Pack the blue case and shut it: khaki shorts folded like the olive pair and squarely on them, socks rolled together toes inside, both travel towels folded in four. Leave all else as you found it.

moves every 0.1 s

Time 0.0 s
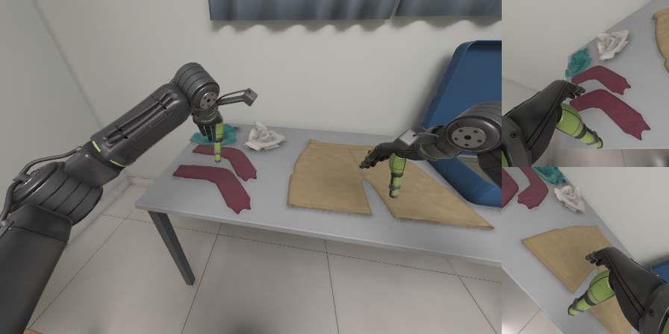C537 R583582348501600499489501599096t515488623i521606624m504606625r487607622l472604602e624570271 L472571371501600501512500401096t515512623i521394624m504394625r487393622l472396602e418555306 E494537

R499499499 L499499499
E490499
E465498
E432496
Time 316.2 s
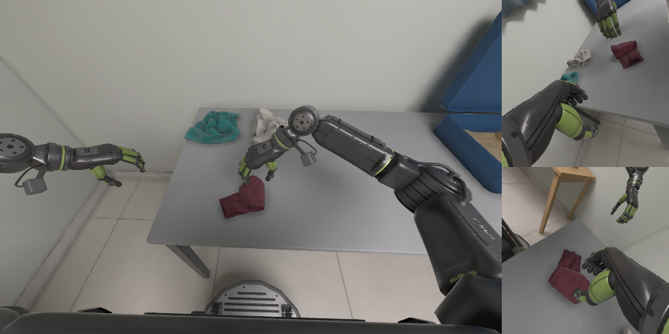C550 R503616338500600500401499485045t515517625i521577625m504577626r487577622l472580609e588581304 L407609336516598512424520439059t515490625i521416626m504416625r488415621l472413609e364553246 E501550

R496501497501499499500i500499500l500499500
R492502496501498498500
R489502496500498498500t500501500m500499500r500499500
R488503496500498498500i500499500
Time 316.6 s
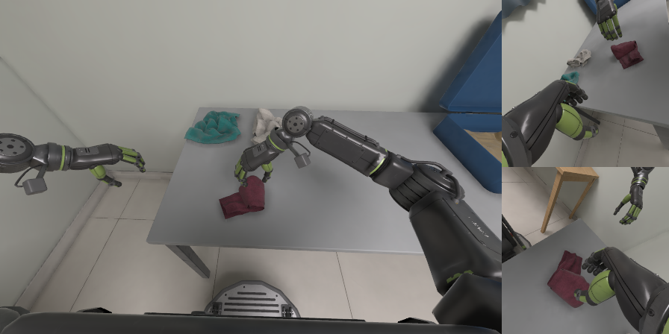C550 R500617337502600500402502482045t515517625i521577626m504577626r487577622l472579609e585581306 L407609336516598512424520439059t515490625i521416626m504416625r488415621l472413609e364553246 E501550

R489503495501497499500t500502500l500499500
R489503495501497499500t500501500i500499500m500499500
R489504495501497498500t500502500i500499500r500499500l500499500
R489505496501497498500t500501500i500499500m500499500
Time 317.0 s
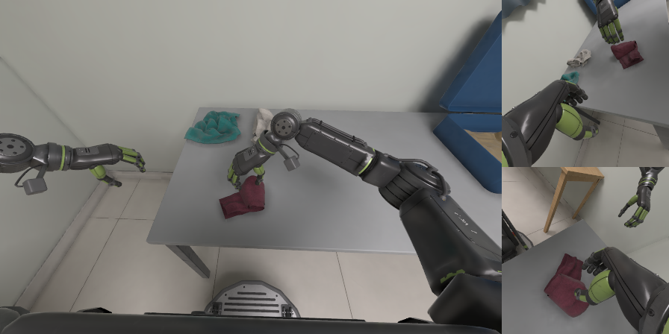C550 R495619336504600501402504479042t515518625i521576626m504576626r487576622l472578609e580581307 L407609336516598512424520439059t515490625i521416626m504416625r488415621l472413609e364553246 E501550

R489505496501497498500r500498500l500499500
R489505495500496497500t500501500i500499500m500499500
R490506495501495497500r500498500l500498500
R492507496501495497500t500506499i500497500m500498500e488497505
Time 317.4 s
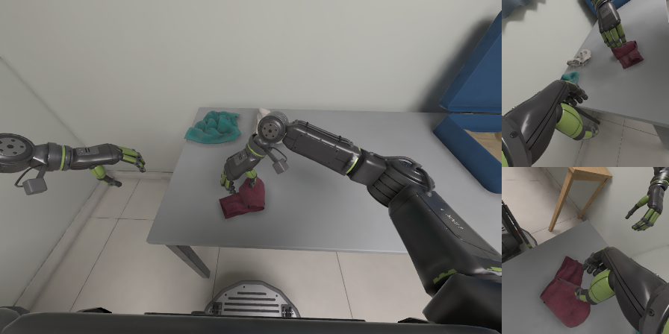C550 R490622334508600503404509472040t515520625i521574625m504575625r487574622l472577609e574581309 L407609336516598512424520439059t515490625i521416626m504416625r488415621l472413609e364553246 E501550

R495508498501495497500t500502500i500499500m500499500
R498508499501496498500t500499500i500499500m500499500
R501509499501497499500t500498500
R502510499501497499500
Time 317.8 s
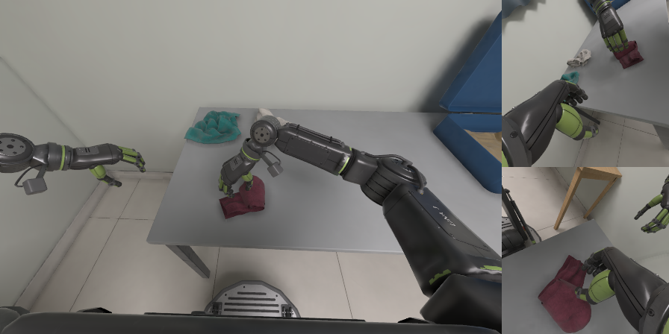C550 R488625334512599504406512467037t515521624i521573625m504573625r487573622l472576609e572581310 L407609336516598512424520439059t515490625i521416626m504416625r488415621l472413609e364553246 E501550

R502509499500497499500
R502509499500497500500
R503509499500497500500
R504509499
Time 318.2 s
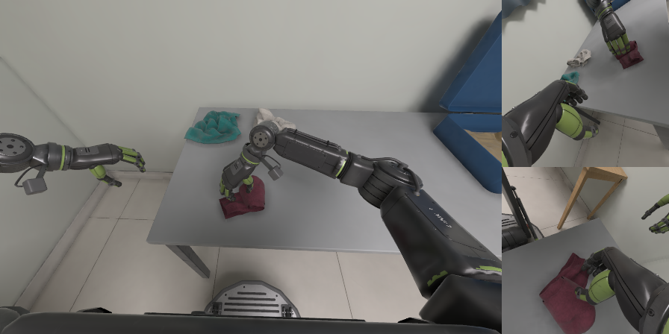C550 R489631334512599505408513462037t515521624i521573625m504573625r487573622l472576609e571583310 L407609336516598512424520439059t515490625i521416626m504416625r488415621l472413609e364553246 E501550

R504507500
R505507501
R506507501
R506506501
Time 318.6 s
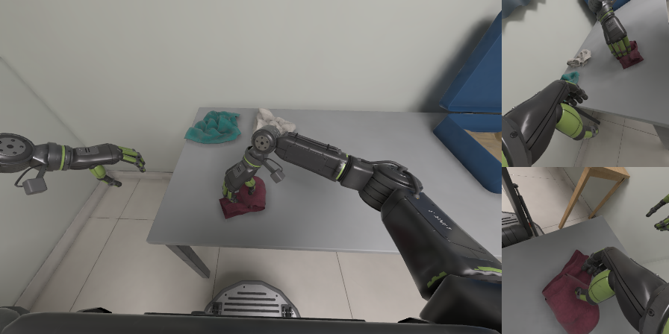C550 R491634334513599505408513462037t515521624i521573625m504573625r487573622l472576609e572585309 L407609336516598512424520439059t515490625i521416626m504416625r488415621l472413609e364553246 E501550

R505505501
R504505501
R504505501
R503504500
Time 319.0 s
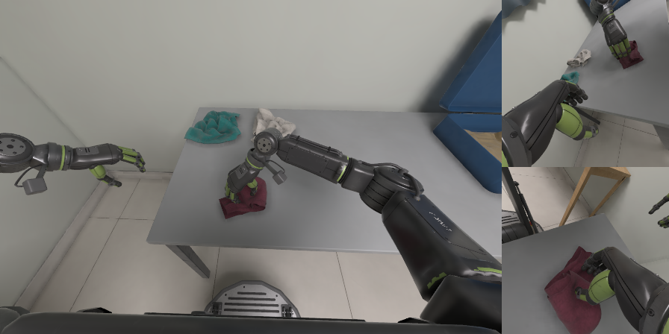C550 R493637335513599505408513462037t515521624i521573625m504573625r487573622l472576609e572586308 L407609336516598512424520439059t515490625i521416626m504416625r488415621l472413609e364553246 E501550

R503503500
R503502500
R503502500
hold
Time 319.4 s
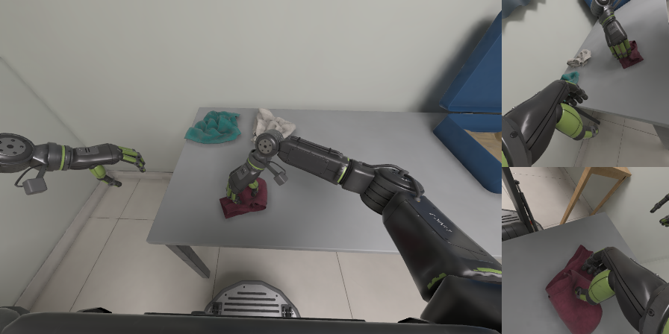C550 R493638335513599505409514462037t515521624i521573625m504573625r487573622l472576609e573586308 L407609336516598512424520439059t515490625i521416626m504416625r488415621l472413609e364553246 E501550

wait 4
Rt500498501
R501499499501500499500
R500498499
R499496499501499498500t500499500
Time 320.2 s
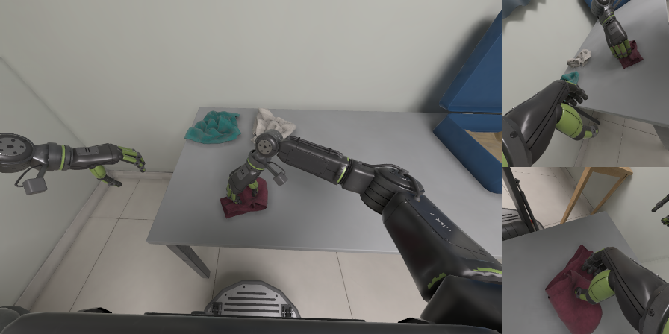C550 R493638335514599506409515462037t515521625i521573625m504573625r487573622l472576609e573586308 L407609336516598512424520439059t515490625i521416626m504416625r488415621l472413609e364553246 E501550

R499494499501499497500
R499492498502500497500
R499490498502500497500
R499489498501500499500
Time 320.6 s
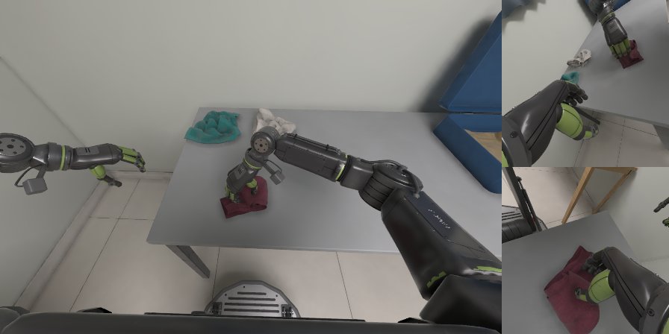C550 R493635335518598508410520462038t515520625i521573625m504573625r487573622l472576609e571584309 L407609336516598512424520439059t515490625i521416626m504416625r488415621l472413609e364553246 E501550

R499487499499501503500t500501500
R501485499498502505500
R501484499498502505500
R501486499498502506500
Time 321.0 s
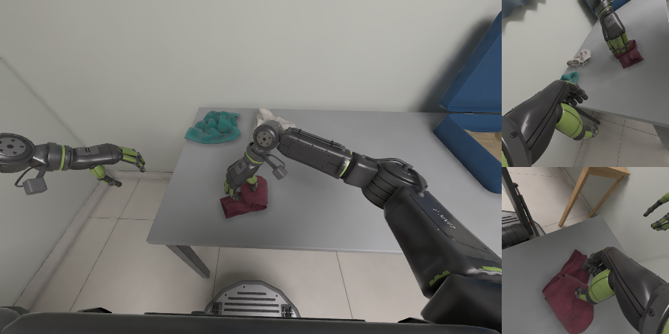C550 R492630335514599506408515463037t515521625i521573625m504573625r487573622l472576609e573583309 L407609336516598512424520439059t515490625i521416626m504416625r488415621l472413609e364553246 E501550

R502488499497502508500
R503490500497503510500t500499500i500501500r500501500
R504491501496503512500
R506493501496503512500m500501500l500501500e515507491
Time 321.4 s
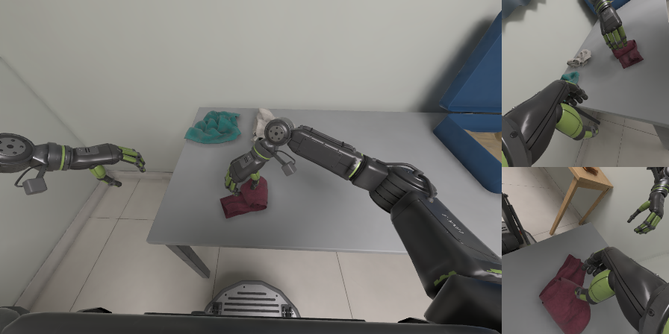C550 R492625335499600501406499467038t515520625i521573626m504573625r487574622l472576609e578585307 L407609336516598512424520439059t515490625i521416626m504416625r488415621l472413609e364553246 E501550

R508493501497504512500e516507490
R508493501497504512500t500499500i500501500r500501500e514509489
R509494502496504512500e512510489
R509495503496503512500i500501500m500501500r500501500l501501500e511510489
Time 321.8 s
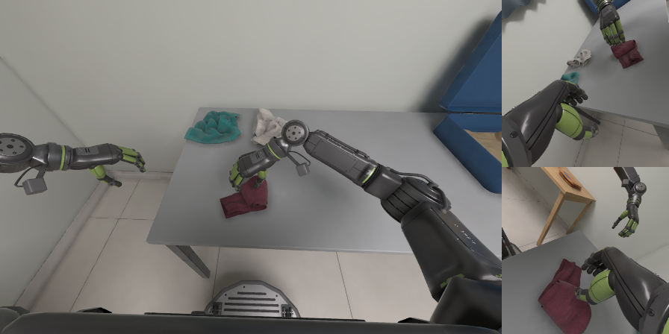C550 R495623336481598496406481473040t515519625i521574626m504574625r487575622l472577609e584589302 L407609336516598512424520439059t515490625i521416626m504416625r488415621l472413609e364553246 E501550

R510495503496503512500
R510495502497503511500t500499500r500501500
R508497501498503509500
R505498501499502505500
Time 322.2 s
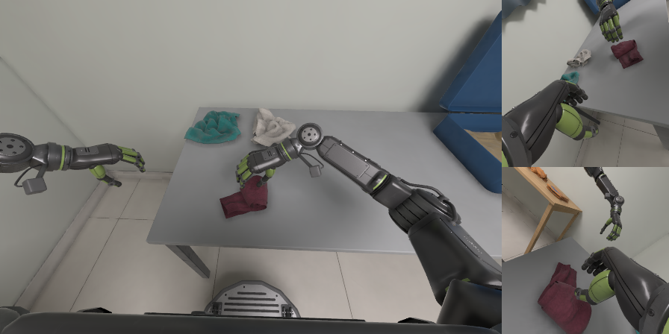C550 R498621337465594493409465479041t515519625i521575626m504575626r487576622l473577609e588593297 L407609336516598512424520439059t515490625i521416626m504416625r488415621l472413609e364553246 E501550

hold
hold
hold
hold
R503500499t500499500i500501500m500501500l500501500
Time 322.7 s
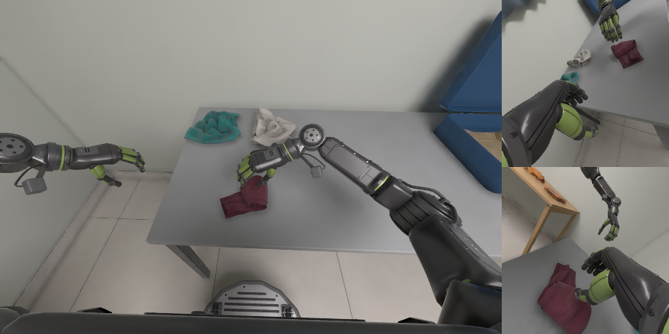C550 R498621337464593492409463479041t515519625i521575626m504575626r487576622l473577609e589593297 L407609336516598512424520439059t515490625i521416626m504416625r488415621l472413609e364553246 E501550

R506501499t500498500i500502500m500502500r500502500l500502500
R509503499500500499500
R511505499500501498500t500497500i500503500m500502500r500503500l500503500
R512506499i500502500l500502500
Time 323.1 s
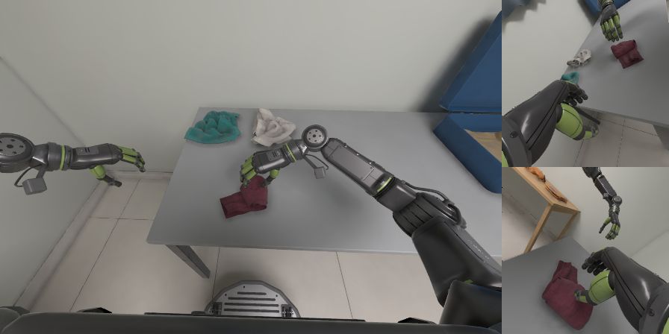C550 R501622337465593492409464479045t515517625i521577626m504577626r487578622l473579609e591593295 L407609336516598512424520439059t515490625i521416626m504416625r488415621l472413609e364553246 E501550

R511507499500501498500t500497500i500503500m500503500r500502500l500502500
R509507499500501498500
R507507499500501498500r500502500l500502500
R505507499r500501500
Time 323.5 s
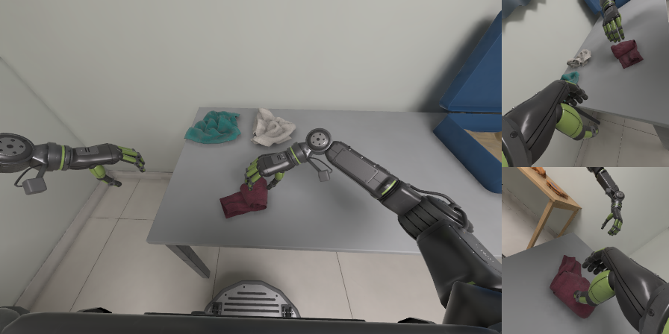C550 R505626337468594493407467481051t514514625i521580626m504580626r487580622l473582609e593594294 L407609336516598512424520439059t515490625i521416626m504416625r488415621l472413609e364553246 E501550

R503507499501501499500
R502508499
R502508500500500499500
R501509500
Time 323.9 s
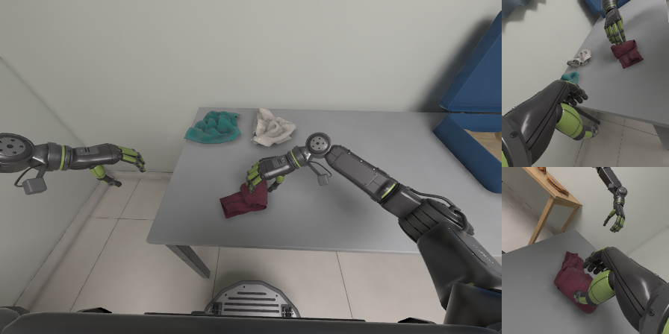C550 R506630337469595494407469482051t514514625i521580626m504580626r487581622l473583609e593595293 L407609336516598512424520439059t515490625i521416626m504416625r488415621l472413609e364553246 E501550

R501509499
R501508499
R501507499
R501506499501500499500
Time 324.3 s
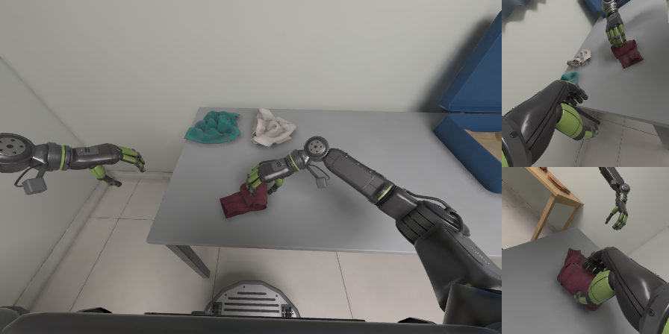C550 R506634337470595493407469482051t514514625i521580626m504580626r487581622l473583609e592596292 L407609336516598512424520439059t515490625i521416626m504416625r488415621l472413609e364553246 E501550

R501505499t501501500i500499500m500499500r500498500l500498500
R500503499t501506499i500497499m500498499
R500503499500500499500t500503500i500497500m500497500r500497500l500497500
R499502499500500498500t500505500i500497500r500494500l500494500
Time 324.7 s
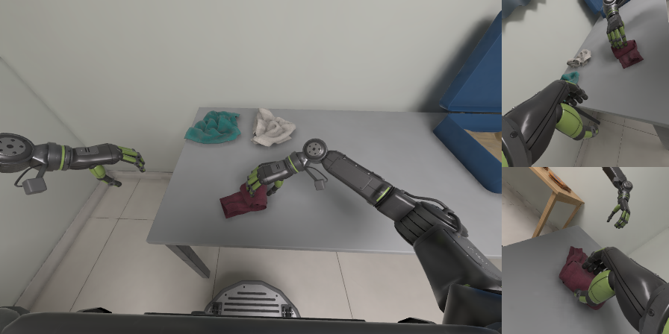C550 R506636337471595494406470481046t515517624i521578625m504579625r487579622l473581609e591597292 L407609336516598512424520439059t515490625i521416626m504416625r488415621l472413609e364553246 E501550

R499501499t501511499i500494500m500496500r500494500l500494500
R499500499501500499500t501518497i500491499m501494499r500495500l500495500
R499500499501500498500t501516496i500491498m501493498r500495500l500495500
R499500499i500492499m500494499r500494500l500494500
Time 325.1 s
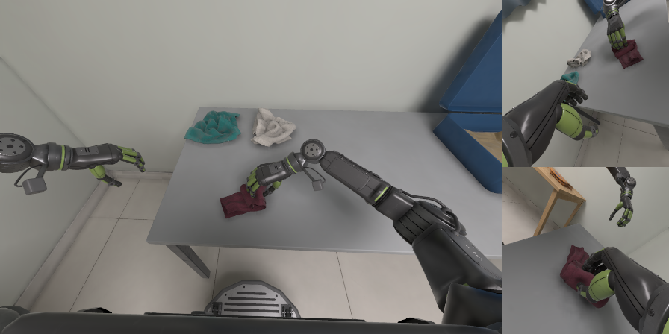C550 R505637337473596495406473481026t516531623i521570625m504573625r487572622l473574609e591596293 L407609336516598512424520439059t515490625i521416626m504416625r488415621l472413609e364553246 E501550

R499500499500500499500t500502500i500496500m500496500r500494500l500495500
R500500499500500499500t500498501l500496500
R500499499t500500501i500498500m500498500r500497500l500497500
R499499499500500499500t500499501i500499500r500497500l500497500
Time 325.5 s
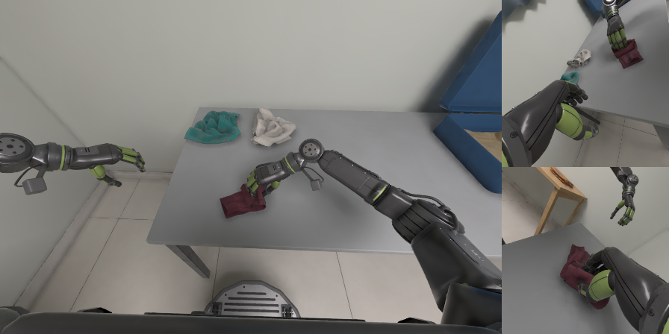C550 R505637337475597495405475481018t516534622i521566624m504568624r487566622l472568609e590596293 L407609336516598512424520439059t515490625i521416626m504416625r488415621l472413609e364553246 E501550

Rt500501500i500498500m500498500
R500499498501500499500t500504499i500496499m500497500r500497500l500498500
R500500498501500499500t500506499l500498500
R500500499500500499500t501510498i499494499m500496500
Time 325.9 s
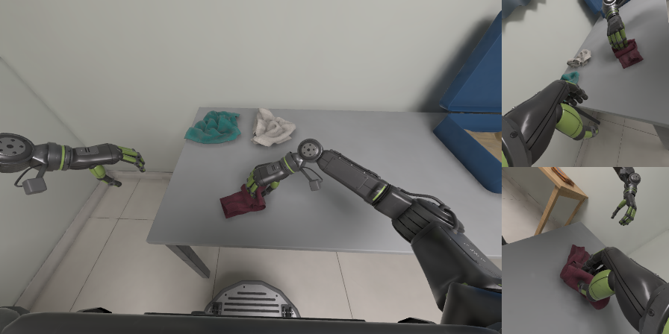C550 R504637337477597495405476481014t516535622i521564624m504565624r487563622l472565609e590596294 L407609336516598512424520439059t515490625i521416626m504416625r488415621l472413609e364553246 E501550

R499499499500500499500t501510497i499494499m500496499r500498500l500498500
Rt501509497i500493499m500496499l500498500
R500499499500500499500t501509497i500492498m500496499r500497499l500497500
R500499499
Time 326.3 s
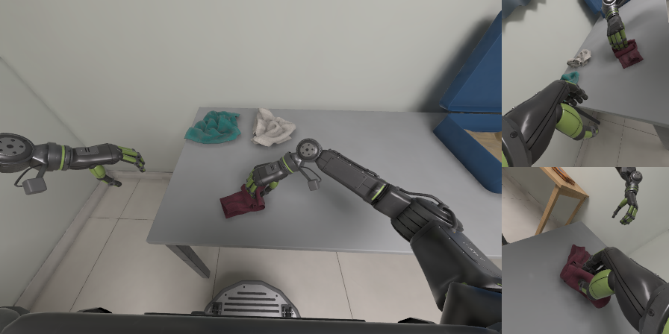C550 R504637337478597495404478481010t516538622i521562625m504563624r487561622l472562609e590596294 L407609336516598512424520439059t515490625i521416626m504416625r488415621l472413609e364553246 E501550

R500499499501500499500t501510497m500496499
R500499499501500499500r500498500e501496502
Ri500492498m500496499l500499500
Rr500498500
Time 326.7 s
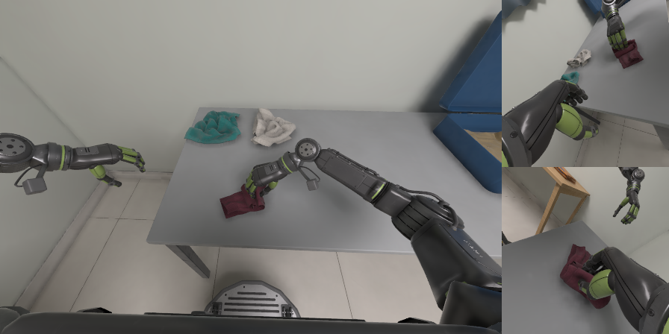C550 R504637337480598496404479481009t516538623i521562625m504562625r487559622l472560609e590595295 L407609336516598512424520439059t515490625i521416626m504416625r488415621l472413609e364553246 E501550

hold
Rt501511497i499492498m500496499r500498500l500499500
Rt501511496
Rt501512496i499491498m500496499
Rm500495498r500498500l500499500
Ri500490497
Rt501513496r500498499l501499500
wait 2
Rm501495499r501498500l500499500
hold
Rt501514495i499490497
Rm500495498l500499500
hold
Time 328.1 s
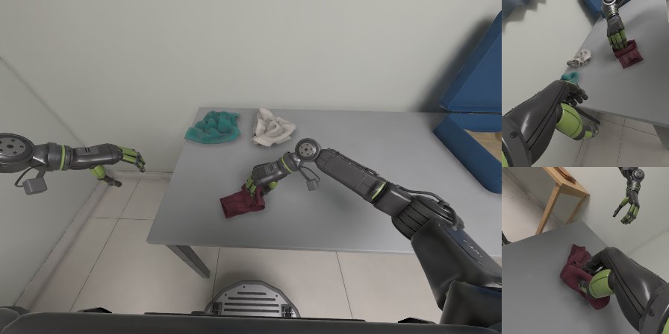C550 R504637337479598496404479481009t516537623i521561626m504560625r488556622l473557609e590595295 L407609336516598512424520439059t515490625i521416626m504416625r488415621l472413609e364553246 E501550

R501499500500500498500
R501497500501500496500
R500495499502500492500r500498499
R500493499502500489500
